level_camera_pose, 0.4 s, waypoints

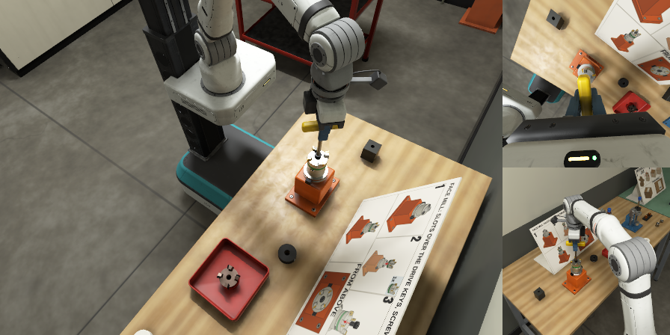R 111 584 461, 0 100 1, 7 1 -100, 17. Base. Camera 864, -7 84 54, 100 8 0
R528646365500600501507501400017 B500500500

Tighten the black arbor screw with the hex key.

R528644365500600500465500406000
